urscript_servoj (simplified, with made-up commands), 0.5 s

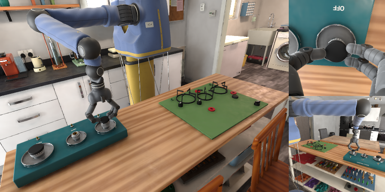R joints 103 80 -118 103 -75 -2 23, 589 -668 109, -1 -2 -100, 0 100 -2, 39, tips 0 -34 159, 15 28 160, -15 28 160. Torso joints 829. Base. Camera 1282 -838 584, -76 46 -47, 55 83 -7
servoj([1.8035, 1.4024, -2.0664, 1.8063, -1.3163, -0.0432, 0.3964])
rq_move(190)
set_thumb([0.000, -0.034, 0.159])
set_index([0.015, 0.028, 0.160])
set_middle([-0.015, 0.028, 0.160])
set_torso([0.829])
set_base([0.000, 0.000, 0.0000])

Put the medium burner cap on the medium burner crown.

servoj([1.7830, 1.3979, -2.0697, 1.7998, -1.2935, -0.0491, 0.3939])
rq_move(215)
set_thumb([0.000, -0.026, 0.156])
set_index([0.015, 0.022, 0.158])
set_middle([-0.015, 0.022, 0.158])
set_base([0.000, 0.000, -0.0002])
